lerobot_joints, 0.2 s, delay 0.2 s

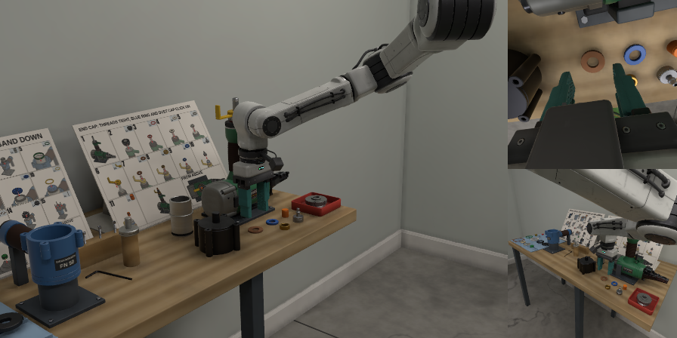R joints 34 69 -114 108 62 -76 68, 774 134 58, 0 0 -100, 23 -97 0, 52. Torso joints 488. Camera -342 912 555, 79 -55 -28, -58 -81 -3
{"j1.pos": 34.2, "j2.pos": 68.9, "j3.pos": -113.7, "j4.pos": 107.6, "j5.pos": 61.9, "j6.pos": -75.6, "j7.pos": 68.3, "grip.pos": 55, "t1.pos": 487.8}

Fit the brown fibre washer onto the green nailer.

{"j1.pos": 33.5, "j2.pos": 65.6, "j3.pos": -115.7, "j4.pos": 103.1, "j5.pos": 59.1, "j6.pos": -73.0, "j7.pos": 66.8, "grip.pos": 55, "t1.pos": 487.8}
